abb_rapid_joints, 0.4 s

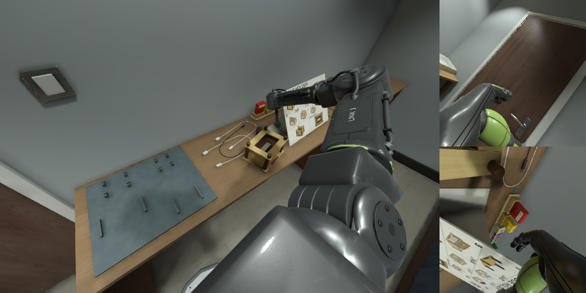R joints -53 108 16 74 30 -46 1, 426 -784 218, -16 -98 -15, 85 -6 -52, 80, tips 15 -1 124, 24 94 125, 6 94 125, -10 40 65, -21 39 59. L joints -48 11 74 143 108 -25 32, 254 436 388, 90 -44 0, -42 -85 -33, 96, tips 15 12 123, 21 -106 124, 4 -106 125, -13 -107 122, -28 -104 102. Torso joints 420. Base. Head -40 45. Camera 81 -54 631, 54 -45 -71, -64 -77 0
T_ROB_R: MoveAbsJ [-53.1,108.3,15.6,74.1,29.9,-46.1,0.5], vmax, fine, tool0;
T_ROB_R: g_MoveTo 80.3;
T_ROB_R: Set_thumb [15.3,-1.1,124.0];
T_ROB_R: Set_index [23.6,94.3,125.4];
T_ROB_R: Set_middle [5.8,94.0,125.3];
T_ROB_R: Set_ring [-9.6,40.4,65.5];
T_ROB_R: Set_little [-21.2,38.6,59.3];
T_ROB_L: MoveAbsJ [-47.7,11.3,74.3,142.8,107.8,-24.9,32.0], vmax, fine, tool0;
T_ROB_L: g_MoveTo 96.0;
T_ROB_L: Set_thumb [15.0,12.0,123.1];
T_ROB_L: Set_index [21.1,-105.7,124.2];
T_ROB_L: Set_middle [4.0,-106.2,125.3];
T_ROB_L: Set_ring [-12.6,-106.9,121.5];
T_ROB_L: Set_little [-28.2,-104.4,102.2];
Set_torso [420.3];
Set_base [0.0,0.0,0.0];
Set_head [-40.0,45.4];

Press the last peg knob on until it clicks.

T_ROB_R: MoveAbsJ [-49.7,107.8,15.1,80.9,28.7,-52.4,1.3], vmax, fine, tool0;
T_ROB_R: g_MoveTo 79.9;
T_ROB_R: Set_thumb [15.4,-1.0,124.1];
T_ROB_R: Set_index [23.5,94.5,125.3];
T_ROB_R: Set_middle [5.9,94.2,125.3];
T_ROB_R: Set_ring [-9.6,40.4,65.6];
T_ROB_R: Set_little [-21.0,38.6,59.4];
